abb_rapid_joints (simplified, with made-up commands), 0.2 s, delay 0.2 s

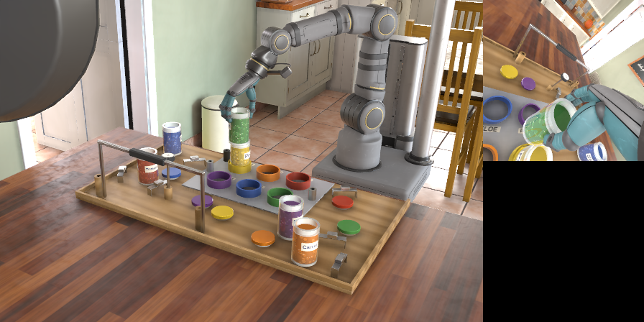R joints 32 -11 -5 113 2 42 -4, 389 -225 194, 0 0 -100, 84 -55 0, 49, tips 13 10 105, 20 72 105, 5 71 105. Torso joints 534. Base. Camera 1581 474 705, -78 -46 -42, -51 86 2
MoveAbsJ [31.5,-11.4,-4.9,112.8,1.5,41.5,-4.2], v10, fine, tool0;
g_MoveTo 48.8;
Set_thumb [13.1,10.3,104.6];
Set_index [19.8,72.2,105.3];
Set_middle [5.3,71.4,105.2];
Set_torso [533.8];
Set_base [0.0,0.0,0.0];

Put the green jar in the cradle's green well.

MoveAbsJ [28.2,-13.1,7.3,118.3,3.3,37.6,-2.7], v300, fine, tool0;
g_MoveTo 34.2;
Set_thumb [14.3,35.3,99.3];
Set_index [18.7,60.9,104.4];
Set_middle [5.3,56.9,102.2];
Set_base [0.0,0.1,0.0];
